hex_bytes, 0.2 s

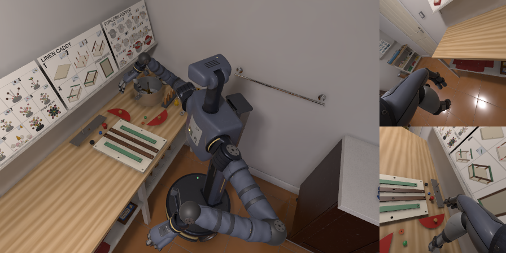R -303 971 1141, 0 100 0, -92 0 -39, 96, tips 15 -12 123, 21 106 124, 4 106 125, -13 107 122, -28 104 102. L -49 967 274, 0 100 0, 92 0 38, 33, tips 14 -23 124, 23 -70 125, 6 -71 125, -10 -40 66, -22 -39 60. Base. Camera 2090, 5 75 66, 100 -7 0

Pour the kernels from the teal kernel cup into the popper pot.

800800800800800800000800800800800800800800800800800800800800800800800800800800800800A8F8008008008008008008008008008008008008008008008008006A1
